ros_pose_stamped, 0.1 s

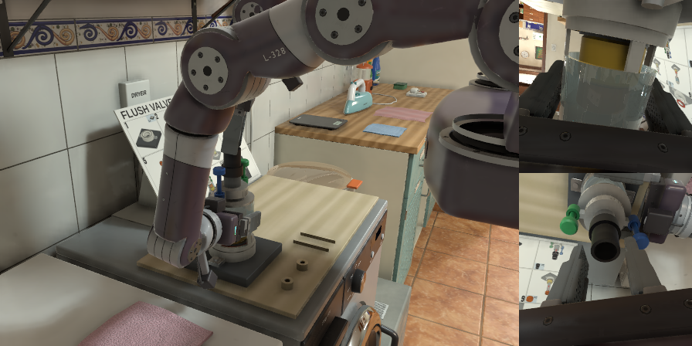R 490 -13 1103, 16 6 -99, -38 92 -1, 42. L 491 -16 956, 13 -96 -25, 99 13 0, 84. Base. Camera 85 666 1339, 43 -83 -35, -89 -46 2
right_pose: {position: {x: 0.4902, y: -0.0127, z: 1.1028}, orientation: {x: -0.194, y: 0.977, z: 0.013, w: 0.083}}
right_gripper: {position: 0.0420}
left_pose: {position: {x: 0.4909, y: -0.0157, z: 0.9562}, orientation: {x: 0.520, y: 0.595, z: -0.404, w: 0.460}}
left_gripper: {position: 0.0844}
base: {forward: 0.0000, left: 0.0000, turn_left: 0.000}

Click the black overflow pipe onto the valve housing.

right_pose: {position: {x: 0.4767, y: -0.0355, z: 1.1190}, orientation: {x: -0.177, y: 0.981, z: 0.011, w: 0.083}}
right_gripper: {position: 0.0820}
left_pose: {position: {x: 0.4907, y: -0.0164, z: 0.9535}, orientation: {x: 0.522, y: 0.595, z: -0.402, w: 0.460}}
left_gripper: {position: 0.0750}
base: {forward: 0.0001, left: 0.0001, turn_left: 0.000}
